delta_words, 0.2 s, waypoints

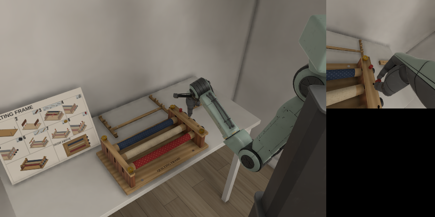R 168 897 1086, 0 100 0, 8 0 100, 2, tips 21 40 148, 22 68 151, 8 54 76, -13 52 67. Base. Camera 1871, 2 63 78, 100 -4 0

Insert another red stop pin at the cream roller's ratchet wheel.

R down 3 away 1 ccw 1 close 2t502514496i502485494m500499501r500499500 B500500500
